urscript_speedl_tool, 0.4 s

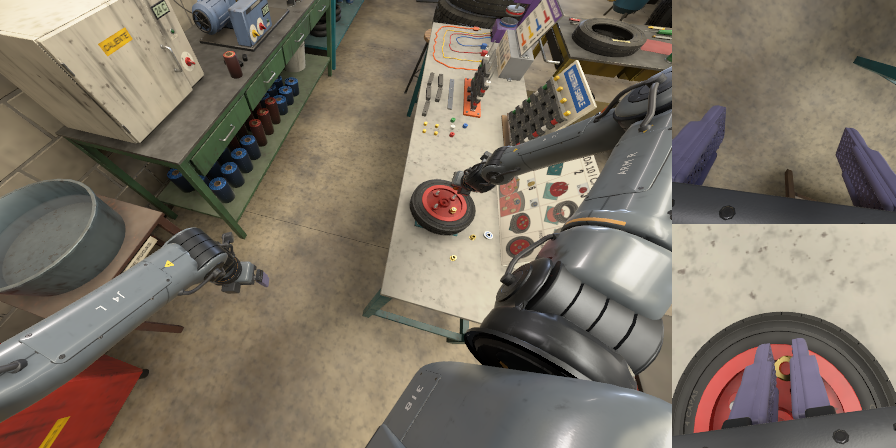R 472 691 545, 19 82 54, 94 1 -34, 16. L -257 658 160, 3 100 3, 100 -3 2, 94. Base. Camera 818, 0 88 47, 100 0 0

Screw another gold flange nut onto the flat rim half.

speedl(in_tool([-0.057, -0.115, -0.020, -0.42, -0.01, 0.58]), a=5) # right
rq_move(255) # right
speedl(in_tool([0.000, 0.000, 0.000, 0.00, 0.00, 0.00]), a=5) # left
rq_move(0) # left
set_base([0.000, 0.000, 0.000])
